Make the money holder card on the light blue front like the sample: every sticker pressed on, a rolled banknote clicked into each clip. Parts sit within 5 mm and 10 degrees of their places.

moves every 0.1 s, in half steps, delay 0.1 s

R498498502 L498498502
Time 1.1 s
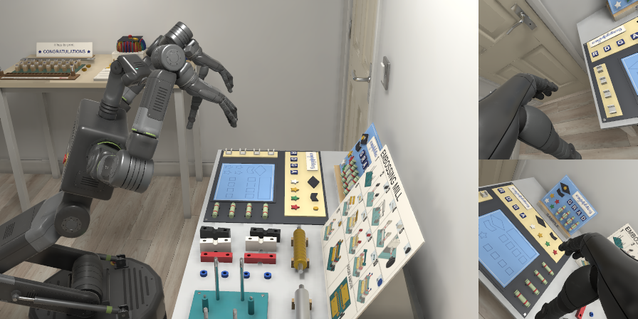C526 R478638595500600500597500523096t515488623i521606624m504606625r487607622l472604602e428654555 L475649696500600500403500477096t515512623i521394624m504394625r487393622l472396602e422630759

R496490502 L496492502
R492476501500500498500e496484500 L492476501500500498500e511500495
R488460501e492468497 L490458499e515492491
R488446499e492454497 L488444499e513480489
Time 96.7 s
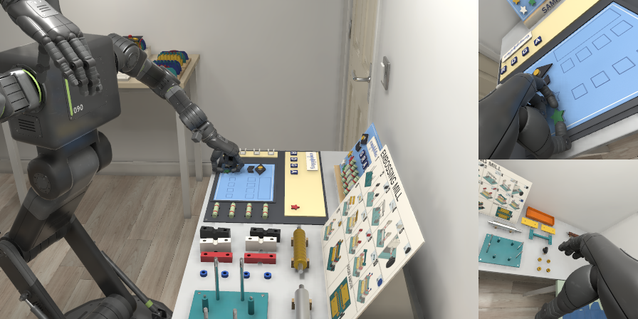C526 R427566468499600500589501455096t515488623i521606624m504606625r487607622l472604602e363582476 L486705647500600500400500502015t517474607i518433608m506455562r490457556l478458551e428648720

Lt500501500m500501504r500501502l500501501
L500498500
L500492500m500501504
L502484500m500501505r500500502l500500501
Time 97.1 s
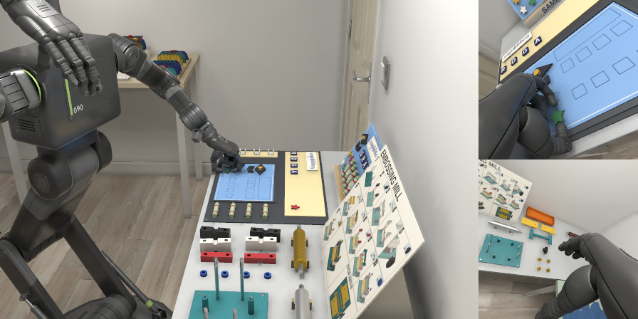C526 R427566468500600500589500455096t515488623i521606624m504606625r487607622l472604602e363582476 L486705647500600500400500502016t517475607i518431608m506456565r490458557l478459552e428648720

L510484501i499500500m500500506r500501506l501502505
L518490500m500500506
L526498501m500500504r500500504l501501502
L528502501r500500502l500500502
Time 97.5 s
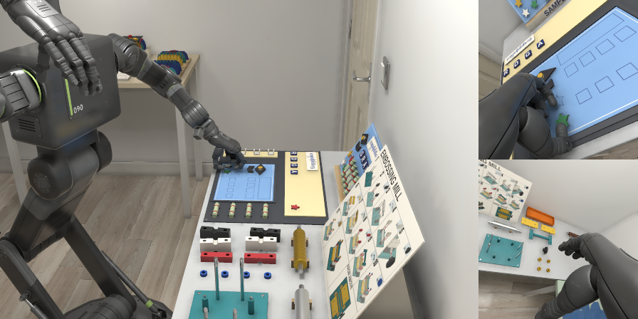C526 R427566468500600500589500455096t515488623i521606624m504606625r487607622l472604602e363582476 L488702647500600500400500502016t517475607i517431608m506457572r490459563l478461556e429648720

L518506500m500500501r500500502
L508510499m500500501r500501503l501501502
L502512500r500500502l501500502
L500512500r500501501
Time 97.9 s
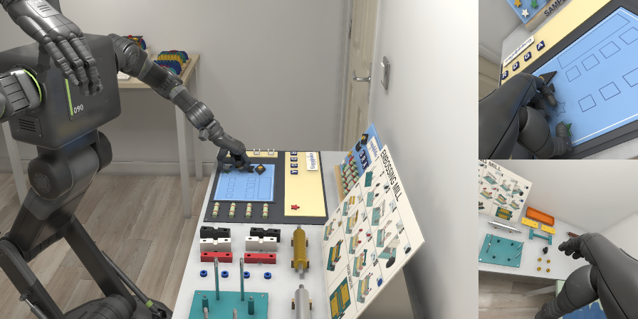C526 R428566468499600500589501455096t515488623i521606624m504606625r487607622l472604602e363582476 L492704647500600500400500502016t517475606i517431608m506457574r490459566l479461558e431649719

hold
L500510502
hold
Lt501501502
hold
L502504502
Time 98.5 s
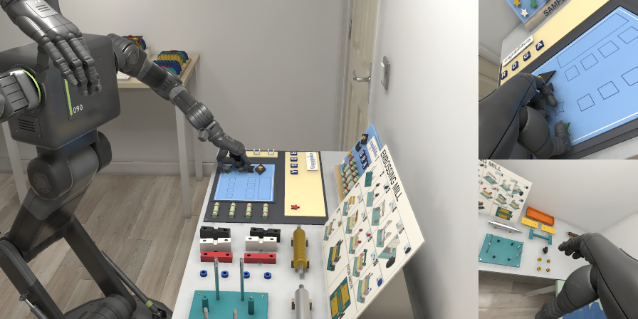C526 R427566467500600500589500455096t515488623i521606624m504606625r487607622l472604602e363582476 L491704647500600500400500502015t516474605i517431608m506457574r490460566l479461559e431649718

L502498502t501502503
L502492502t501502503
L500486500
L502482496500504500500t501503501i500498500
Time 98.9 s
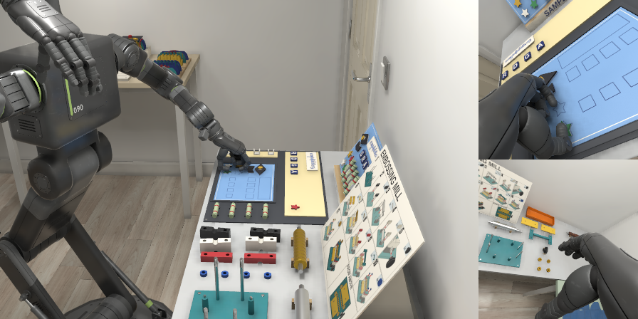C526 R427566468499600500589501455096t515488623i521606624m504606625r487607622l472604602e363582476 L492703647500600500400500502016t517475608i517431608m506457574r490460566l479461559e431649718

L505478490500512498500t500502499
L514476481500522500500t499501498
L525472470500534500500
L537476456500540500500
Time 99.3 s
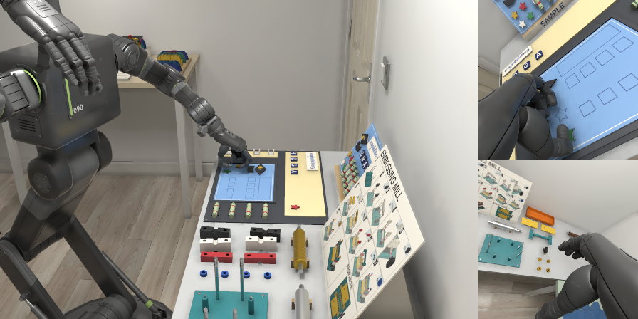C526 R427566468500600500589500455096t515488623i521606624m504606625r487607622l472604602e363582476 L493699644500600500401500512019t517477607i517430608m506457574r490460566l479461559e433646719

L544486444500542500500
L551496431500544500500
L558498422500544500500
L565498414500542500500
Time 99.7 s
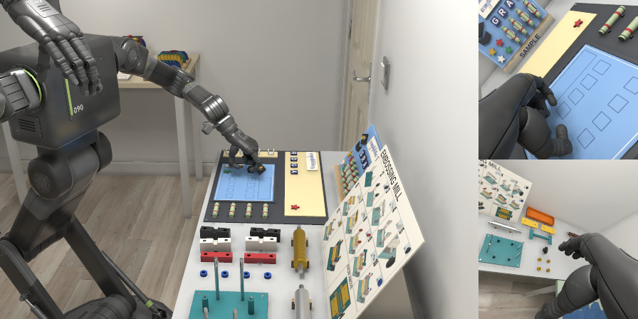C526 R428566468499600500589500455096t515488623i521606624m504606625r487607622l472604602e363582476 L502697633500600501409500540019t517477606i517429608m506457574r490460566l479461559e442646715

L569498411498542500500
L570500409498544500500
L570498409498544498500
L568498408498542498500
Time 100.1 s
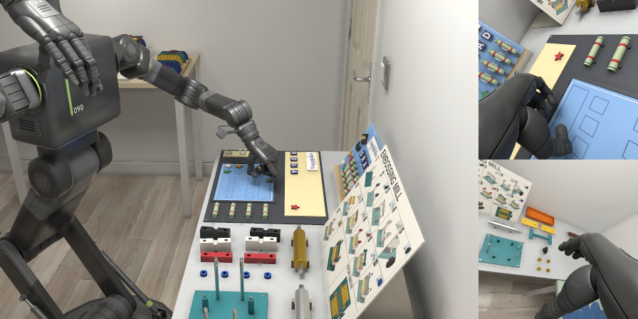C526 R428566467499600500589501455096t515488623i521606624m504606625r487607622l472604602e363582476 L516697615500600500424499565019t517477606i517429608m506457574r490460566l479461559e454652700

L567498412500542498500
L561500420500542500500
L556502427500544500500
L547508438498544498500
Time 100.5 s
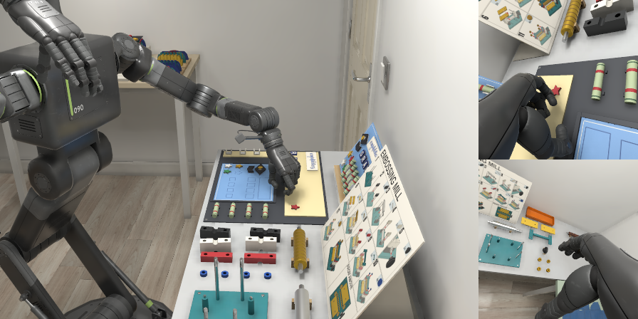C526 R428566467499600500589501455096t515488623i521606624m504606625r487607622l472604602e363582476 L530697596499600501449499586019t517477606i517429608m506457574r490460566l479461559e469652677

L539510450498542498500
L530512463498538498500
L521508476500530498500
L511506487500520498500
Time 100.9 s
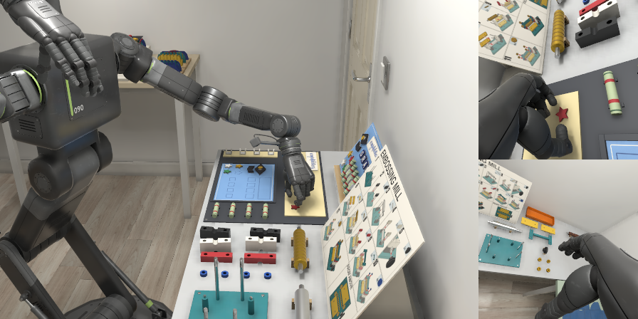C526 R428566467499600500589501455096t515488623i521606624m504606625r487607622l472604602e363582476 L537700588500600500473500596019t517477606i517429608m506457574r490460566l479461559e474649662

hold
hold
hold
hold
